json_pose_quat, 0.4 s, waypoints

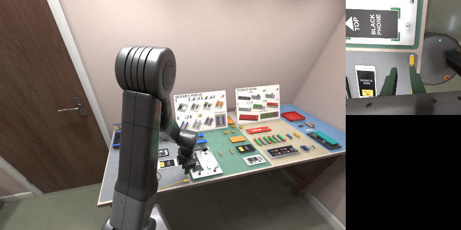R 221 -318 876, 1 0 -100, -98 22 0, 23. Base. Camera -95 -48 1516, 70 -43 -58, -52 -85 0
{"arm": {"position": [0.221, -0.318, 0.876], "rotation": [0.003, -0.624, 0.781, -0.001], "gripper": 0.023}, "base": [0.000, 0.000, 0.000]}

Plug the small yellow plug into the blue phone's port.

{"arm": {"position": [0.198, -0.323, 0.876], "rotation": [0.001, -0.578, 0.816, 0.003]}}
